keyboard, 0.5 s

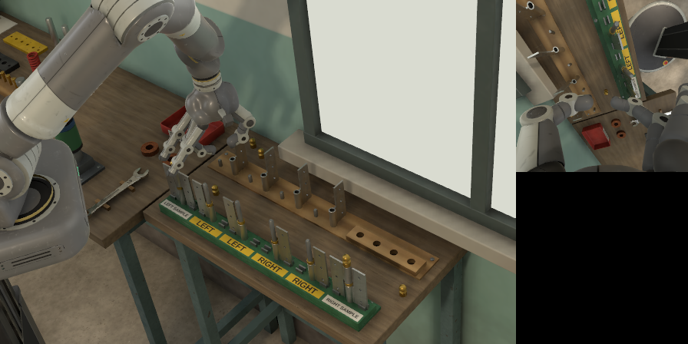R -244 1172 1441, 0 100 0, -93 0 -37, 27, tips 0 -26 158, 30 125 157, 0 24 160, -30 125 157. Camera 1365, -9 65 75, 99 14 0

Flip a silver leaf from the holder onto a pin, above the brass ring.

> z87 thumb 0 -55 21 middle 0 48 20
